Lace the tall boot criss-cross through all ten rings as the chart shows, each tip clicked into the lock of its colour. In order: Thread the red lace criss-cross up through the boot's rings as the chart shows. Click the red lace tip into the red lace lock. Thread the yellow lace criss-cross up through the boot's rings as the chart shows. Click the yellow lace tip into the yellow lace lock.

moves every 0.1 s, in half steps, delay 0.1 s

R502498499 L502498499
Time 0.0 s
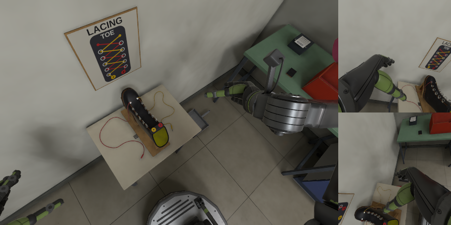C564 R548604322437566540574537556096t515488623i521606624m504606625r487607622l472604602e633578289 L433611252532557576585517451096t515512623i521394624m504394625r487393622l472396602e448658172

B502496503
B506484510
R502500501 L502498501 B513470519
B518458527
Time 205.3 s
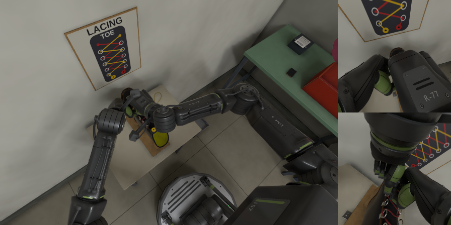C564 R479655329483595527435469569000t518537606i519553609m506544567r490542560l478541555e577620324 L476656325545588518566482427000t518463607i519444608m506457574r490460566l478461559e461627224

Lt500498499i500504499
Lt500496499
Lt500500499i500501499
Lt500499499i501503498m500500499r500500499l501500499
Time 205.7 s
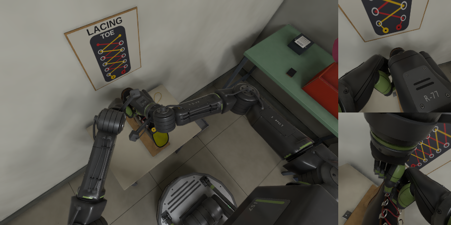C564 R479655329483595527435469569000t518537606i519553609m506544567r490542560l478541555e577620324 L476656325545588518566482427000t518461606i519448608m506457574r490460566l478461559e461627224

Lt500498498i501504497m500500497r500500497l501500497
Lt500499499i500503498
Li500503499m500500497r500500497
Lm500500497r500499498l500499498
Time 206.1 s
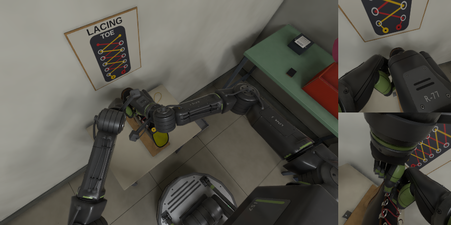C564 R480655329483595527435469569000t517537606i519553609m506544567r490542560l478541555e577620324 L476656325545588518566482427000t517461606i519448608m506457571r490460564l479461557e461627224

Lr500499498
Ri501498499
Rt500501500i500499500 Lm500500499r500499499
Rt500499500i500501500 Lr500499499l500500499
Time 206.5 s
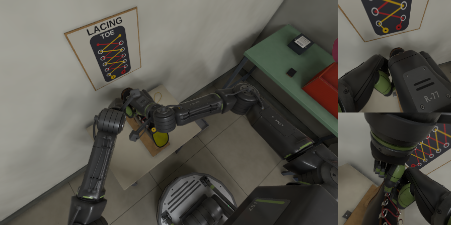C564 R480655329483595527435469569000t517537606i519553609m506544567r490542560l478541555e577620324 L476656325545588518566482427000t517461606i519448608m506457569r490459561l479460555e461627224

Rt500496500i499503500 Lt500498499m500499499
Rt500494501i499506500 Lr499500499
Rt500492500i499512499m500500502r500500502l500500502
Rt500497500i499508499m500499504l501498503
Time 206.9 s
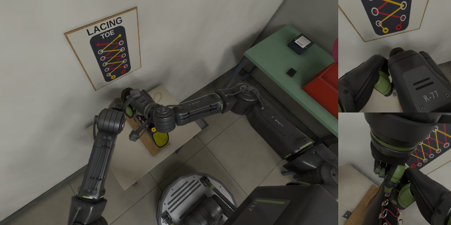C564 R479655329483595527435469569001t517534606i518556609m506544568r490542560l478541555e577620324 L477656325545588518566482427000t517461606i519449608m506456568r490458560l479460554e461627224

Rm500499505r499500503
Rt500502500i500500499m500500504l500499503
Rr500500502l500500502
Rm500500502r500500502
